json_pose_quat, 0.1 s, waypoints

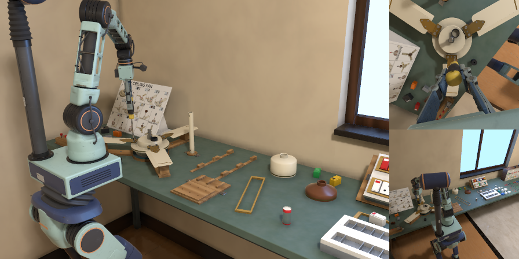R 402 215 254, 3 0 -100, -69 -73 -2, 31. Base. Camera -651 -1167 689, 69 65 -31, 67 -74 -3
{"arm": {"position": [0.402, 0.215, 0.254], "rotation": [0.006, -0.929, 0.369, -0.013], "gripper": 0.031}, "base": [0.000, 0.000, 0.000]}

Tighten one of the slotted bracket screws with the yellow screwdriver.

{"arm": {"rotation": [0.002, -0.815, 0.580, -0.014], "gripper": 0.022}}
